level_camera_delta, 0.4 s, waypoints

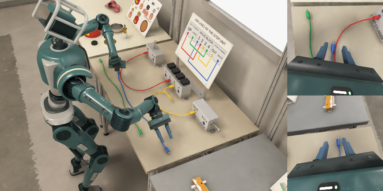R 138 1184 967, 40 64 -66, -86 0 -52, 45. L -156 1188 1602, 0 70 71, 100 0 0, 45. Base. Camera 1258, 1 67 74, 100 -1 0

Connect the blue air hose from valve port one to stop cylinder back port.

R500514491500512501500 L498510499499491501500 B500500500
